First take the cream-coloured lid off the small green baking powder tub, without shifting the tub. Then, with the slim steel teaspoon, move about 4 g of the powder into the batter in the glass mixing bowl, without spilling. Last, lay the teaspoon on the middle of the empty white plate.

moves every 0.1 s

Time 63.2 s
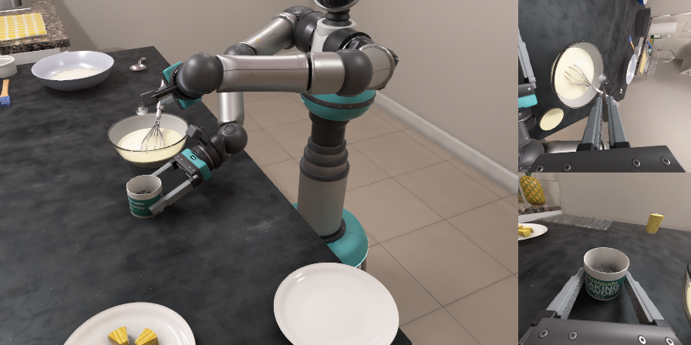C535 R439650439424532444441501581068e487611537 L446611479453555569457417536009e540583451

R500500500500500500512 L504496498467519521500
L510484488468507507500
L519472474469493493500
R500499500 L530472460470485487500
R500499500 L538480450473483485500
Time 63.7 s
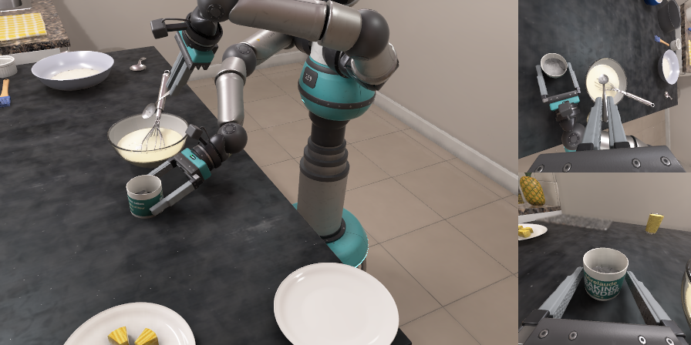C535 R439649439424531444441501581080e487611537 L456600465456586527455453576009e546568456

R505499502 L543486444475484486500
R509496506 L545491443476486486500e517489503
R513493510 L546497442477487486500e515498498
R517493512 L546502442478487487500e515503494
R519491514 L546505444480486488500e516505493
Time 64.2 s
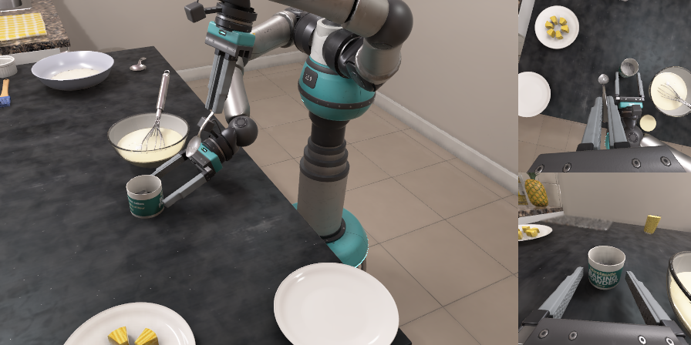C535 R445647443424531443441501580080e483607540 L478597437475595482432496573009e556562457

R519488513 L545507445482484489500e516509491
R516482511500500500500 L545512446484479492500e516513489
R515475509 L545516446486475496500e517516489
R514468510501499499500 L544520448486473498500e517521488
R513463512502497498500 L542523450484473500500e516524487
